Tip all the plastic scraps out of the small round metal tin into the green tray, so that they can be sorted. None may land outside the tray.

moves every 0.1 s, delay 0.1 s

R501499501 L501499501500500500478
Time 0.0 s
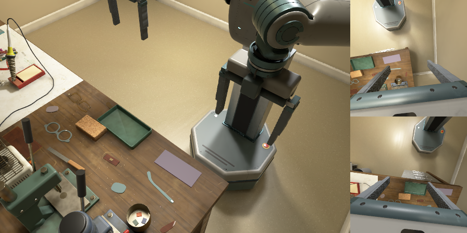C550 R464631453500600500576500435128e449577535 L543624344500600500576500435128e625570363

L497505500
L489514498499500501500
L479526496496500504500
L469536493492500507500
L463543491488500510500
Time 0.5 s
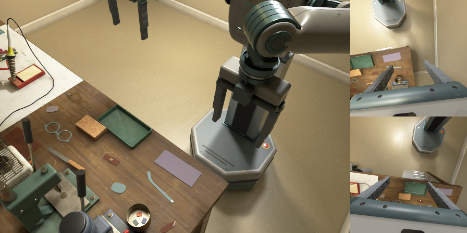C550 R464631453500600500576500435128e449577535 L538631343498600497576500435106e623572362

L460545490486500512500e490516494
L459545490485500514500
L459544490484500514500
L459544490484500515500
L459543491483501515500
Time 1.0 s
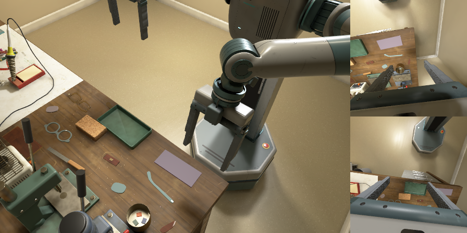C550 R464631453500600500576500435128e449577536 L521649338482596478576500435106e619579359

L459543491483501515500
L460542491483501514500
L462539491484500515500
L463538491484500515500
L465536490484500515500
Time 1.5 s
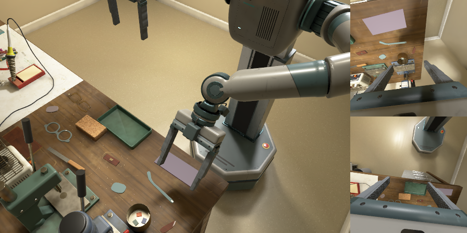C550 R464631453500600500576500435128e449577535 L503668334463582456576499435106e610590357

L466534490483500514500
L468532489485500513500
L469532490488501511500
L474530490492501508500
L479525491
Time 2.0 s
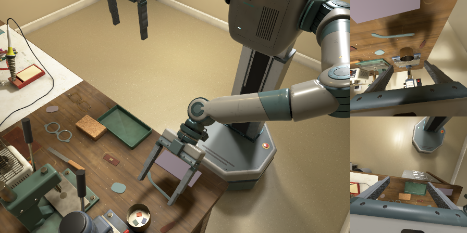C550 R464631453500600500576500435128e449577536 L486685329448561440576500435106e599607357

L487515493
hold
L500501499
hold
hold
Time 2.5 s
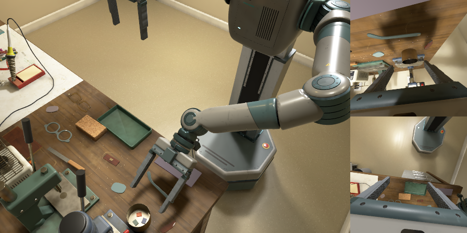C550 R464631453500600500576500435128e449577536 L481691327447558438576500435106e594615358

hold
L501499500
hold
L502498500
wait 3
L498507494e492506503
L493515488499499500500e488514505
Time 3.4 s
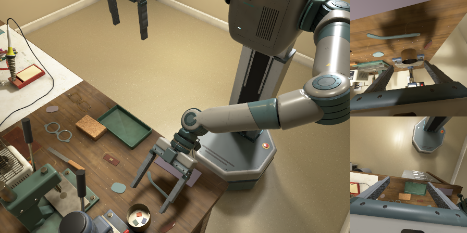C550 R464631453500600500576500435128e449577536 L482691327446558438576500435106e594615358

L488524481e482521508
L485526477
L485525477
L486518481
L490512487
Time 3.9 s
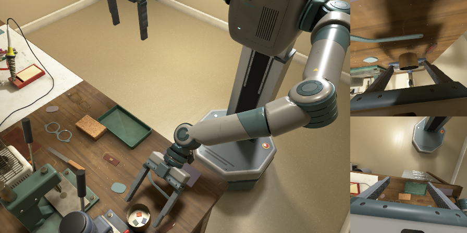C550 R463631453500600500576500435128e449577536 L476701319447557437576499435106e588623361

L494507491
L498504495
R502499500 L500501498
hold
L501498501500500501460
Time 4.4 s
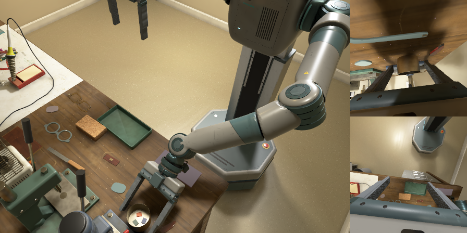C550 R464631453500600500576500435128e449577536 L473705314447557437576499435106e585627363

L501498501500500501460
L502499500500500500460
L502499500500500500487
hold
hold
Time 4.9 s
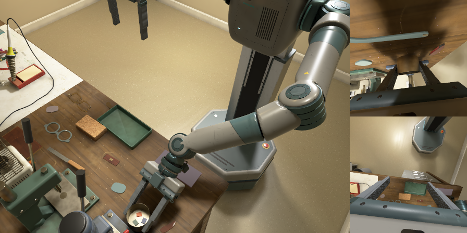C550 R464631453500600500576500435128e449577535 L473705314447557437576500435067e585627363

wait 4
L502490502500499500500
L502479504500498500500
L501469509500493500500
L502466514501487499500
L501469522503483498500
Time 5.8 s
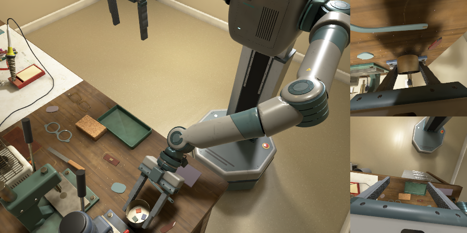C550 R464631453500600500576500435128e449577535 L473699315449557436578500438068e585623363

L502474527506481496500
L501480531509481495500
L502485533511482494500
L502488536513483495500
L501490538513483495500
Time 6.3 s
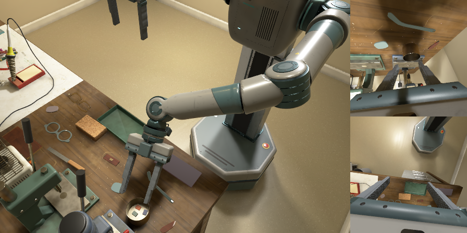C550 R463631453500600500576500435128e449577535 L473688329473567431593500463068e573615371

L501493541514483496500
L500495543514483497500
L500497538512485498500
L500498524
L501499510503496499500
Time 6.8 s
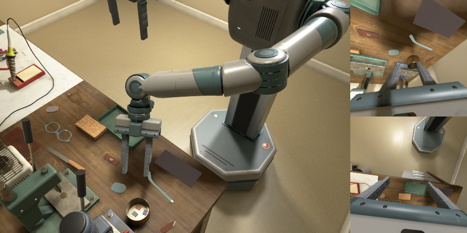C550 R463631453500600500576500435128e449577535 L472686346492581442599500487055e562613381

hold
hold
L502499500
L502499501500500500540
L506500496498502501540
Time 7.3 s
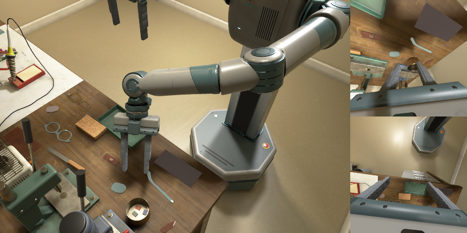C550 R464631453500600500576500435128e449577535 L472686347494582443599500489055e560613382

L512502489496505502540
L517505480492509503515
L518508475489512504500
L515511474487515504500
L509512475486516504500
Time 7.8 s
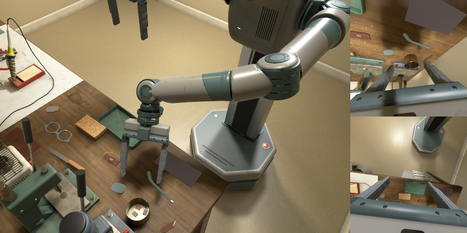C550 R464631453500600500576500435128e449577535 L477688340484575436597501478102e568613375

L504514476486516504500
L499515476486516505500
L495520474489514504500
L492524471492510503500
L491524471495506502500
